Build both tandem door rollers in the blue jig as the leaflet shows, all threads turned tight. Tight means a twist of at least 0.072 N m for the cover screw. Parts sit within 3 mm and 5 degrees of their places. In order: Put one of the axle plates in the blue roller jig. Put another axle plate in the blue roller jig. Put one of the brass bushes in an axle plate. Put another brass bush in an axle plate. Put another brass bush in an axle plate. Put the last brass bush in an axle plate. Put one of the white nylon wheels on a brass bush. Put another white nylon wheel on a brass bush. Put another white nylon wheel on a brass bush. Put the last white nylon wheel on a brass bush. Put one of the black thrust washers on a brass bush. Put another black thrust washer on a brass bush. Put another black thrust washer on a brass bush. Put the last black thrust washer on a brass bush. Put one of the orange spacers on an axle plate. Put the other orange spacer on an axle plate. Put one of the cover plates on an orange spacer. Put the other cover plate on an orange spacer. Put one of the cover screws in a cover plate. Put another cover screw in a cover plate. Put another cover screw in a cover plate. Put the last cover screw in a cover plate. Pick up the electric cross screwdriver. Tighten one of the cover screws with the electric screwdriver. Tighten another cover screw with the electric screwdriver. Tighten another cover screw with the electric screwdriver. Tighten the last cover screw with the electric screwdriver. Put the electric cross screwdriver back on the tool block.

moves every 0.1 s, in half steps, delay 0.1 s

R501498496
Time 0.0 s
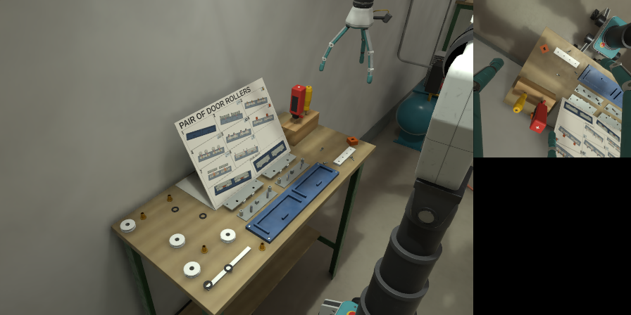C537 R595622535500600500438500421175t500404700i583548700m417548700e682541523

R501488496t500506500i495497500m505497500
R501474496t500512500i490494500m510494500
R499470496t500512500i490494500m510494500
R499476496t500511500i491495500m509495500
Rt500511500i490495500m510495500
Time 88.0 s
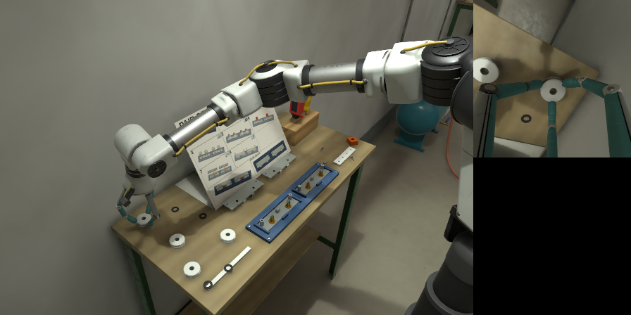C537 R432691432489599512430483570037t500476699i522513699m479512699e523596458

R656484500498536498500e567478593
R654486500498536498500
R654486500498536498500
R654486500500536498500
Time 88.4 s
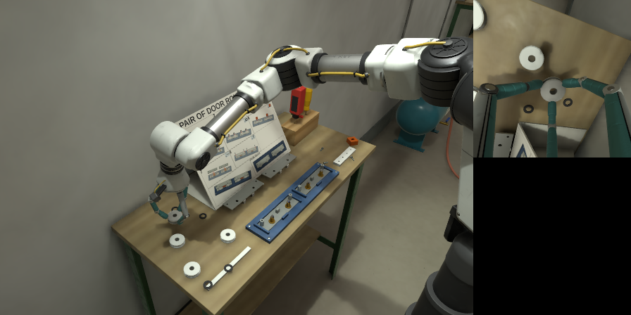C537 R455688433491599514445484582037t500476699i522513699m479512699e534593475

R654484500500536498500
R654486500500536498500
R651486502498534498500i486493496
R651486502498534498500
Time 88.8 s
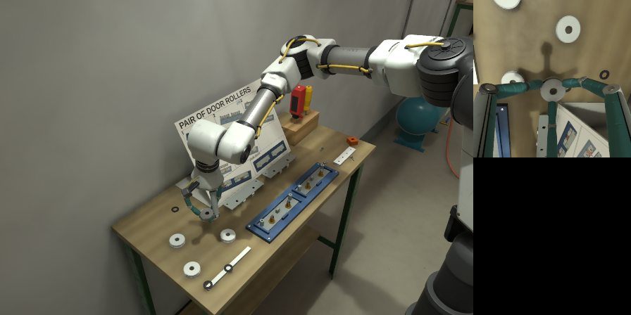C537 R479687433494599515462484591037t500476699i522513699m479512699e545590485

R651486502498534498500
R652486500500536498500
R650486499500536498500
R643486501500534498500
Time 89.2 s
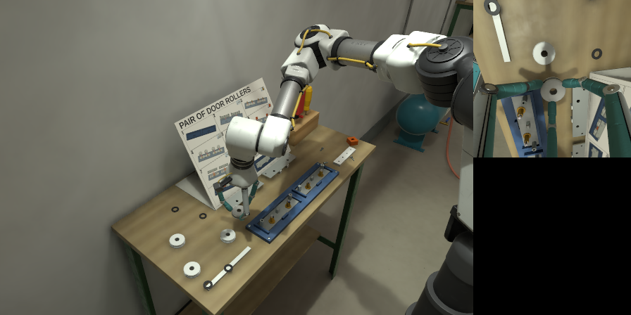C537 R502685433497599515479485596037t500476699i522513699m478512699e556586493

R617496501500526498500
R583510500500518498500
R547516499500512498500
R523512497
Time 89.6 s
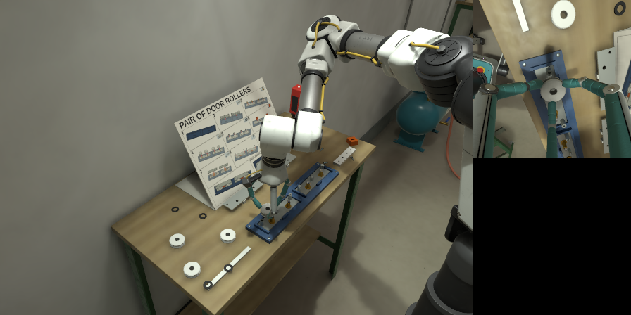C537 R521684433499599516494484599037t500476699i522513699m478512699e563582497

hold
hold
R504498499
hold
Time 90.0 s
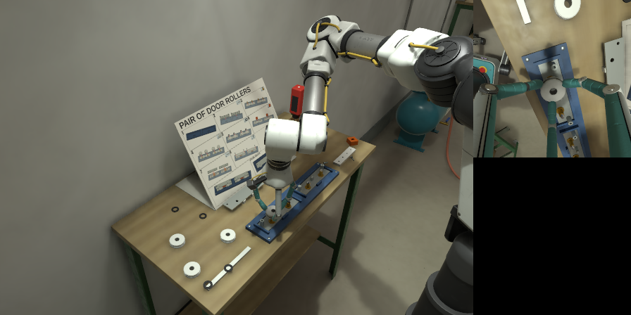C537 R524686433500599516497484599037t500476699i522513699m478512699e564582497

hold
hold
hold
R498500498
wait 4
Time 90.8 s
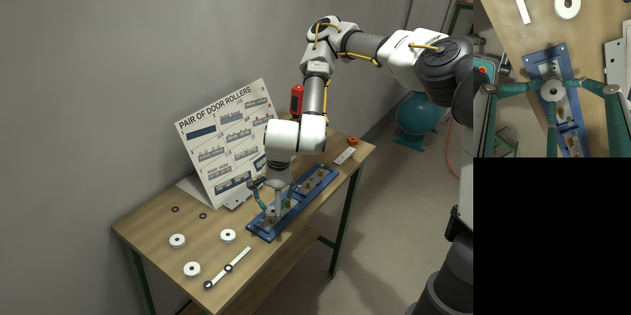C537 R523686433501599516497484599037t500476699i522513699m478512699e564583497

Rt500509498m514494497
R500502498
R500506498
R501510496
R502510498t500505499i490495497m509495497
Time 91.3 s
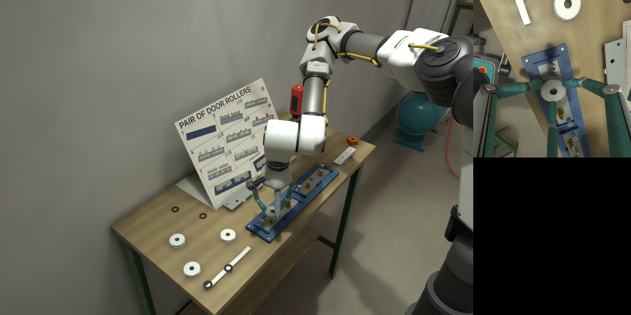C537 R523687433501599516497484599037t500476699i522513699m479513700e563583497

R502512498
R502512498
R502512498
R502514498t500506499i490494497m511495497
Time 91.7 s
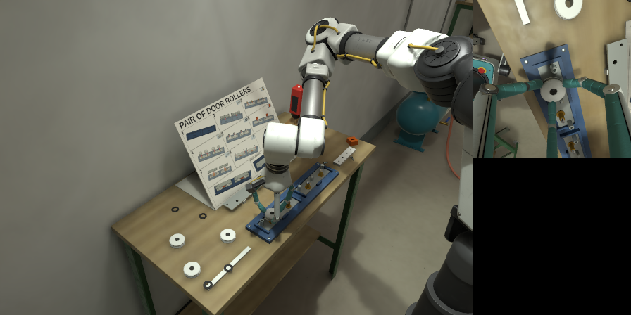C537 R523689433500599516497484599038t500476699i522513699m478513699e563584497

R502518498t500507499i489493497m513493497
R502518498t500508498i487492496m514492496
R502516498t500508498i486495497m515490496
R504518499m514490496
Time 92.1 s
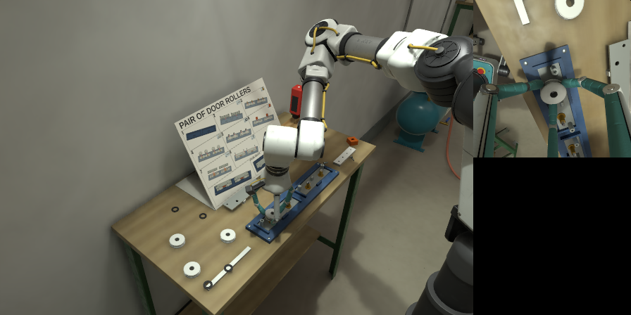C537 R523691433500599516497484599037t500477699i522512698m478515699e563585496

Ri486495497m513489496
Ri486495496m516489495
R503500494t500501500i485494496m517492495
Ri485495496m518494495
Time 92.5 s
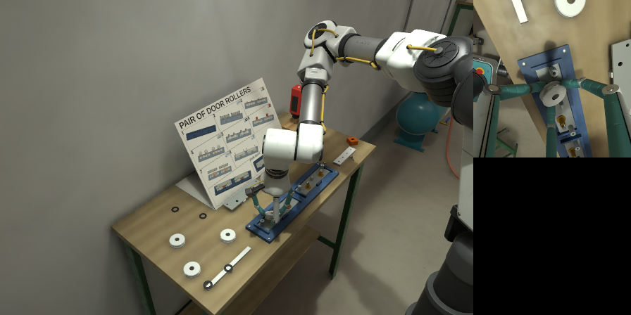C537 R523693434501599516497484599031t500483697i520512698m477511699e562585496

Rm517496496
Ri485496496m516496496
R502498498500500500500t500503499i489493497m514493496
hold
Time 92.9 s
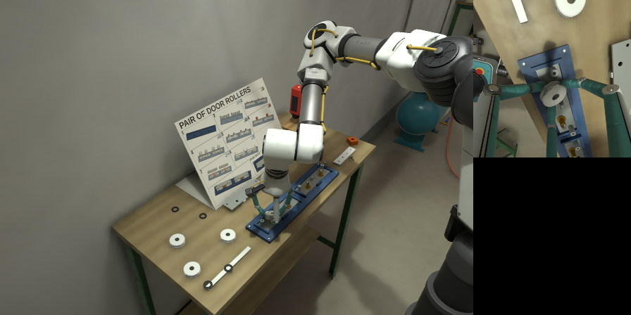C537 R523693434501599516497484599031t500482698i521512698m478512699e562586496

hold
Ri487495497m514494496
Ri487496497
R502498498
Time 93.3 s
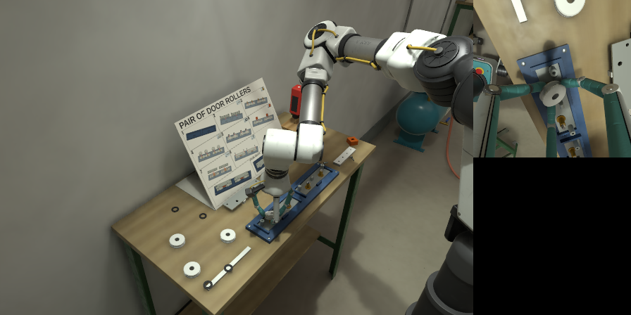C537 R523693434501599516497484599031t500483697i521511699m478511699e562586496

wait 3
Ri487496496
hold
Ri487497496
hold
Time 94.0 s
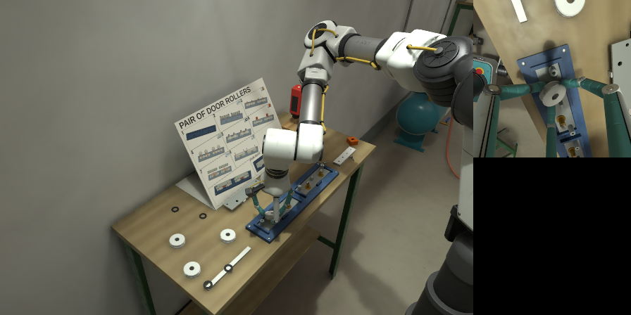C537 R523693434501599516497484599031t500483697i521511698m478511699e562585496

Rt500502499i489497497m512496497
Rt500501500i496499499m505499499
Rt500499500i501500500m499500500
Rm499501500
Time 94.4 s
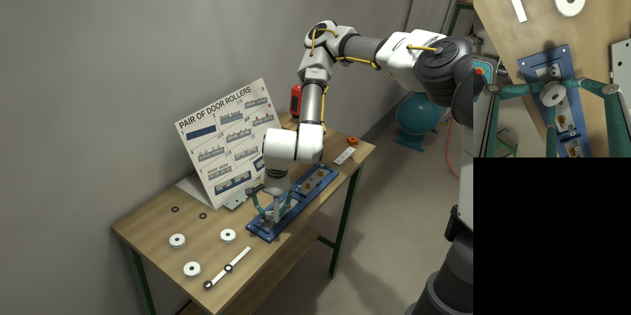C537 R523693434501599516497484599032t500483697i521511698m477511699e562585496

Rt500498500i501501500m499501500
Rt500497500i502501500m498501500
Rt500493500i504503500m496502500
Rt500490501i505504500m496504500
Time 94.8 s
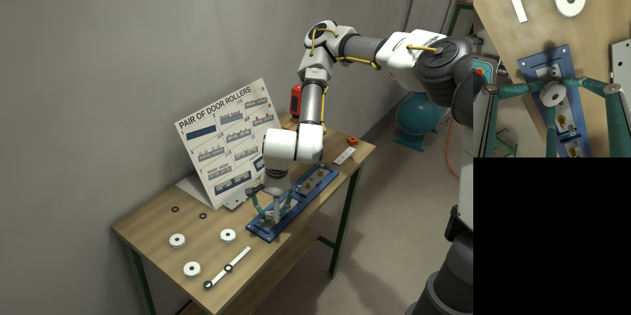C537 R523693434501599516497484599037t500480697i524512698m475512699e562585496

Rt500491502i503503501m498503500
Rt500494502
Rt500497501i501500501
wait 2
R502478498496500501500
